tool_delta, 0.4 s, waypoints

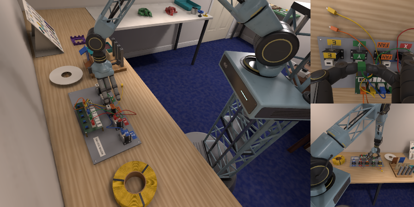R -195 648 706, 6 100 -2, 52 -6 -85, 12, tips 0 -20 157, 30 105 172, 0 15 160, -30 95 176. Base. Camera 762, 9 72 69, 99 -12 0

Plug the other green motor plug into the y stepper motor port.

R476493527500497502488t500507497i500502498m500489495r500500500 B500500500
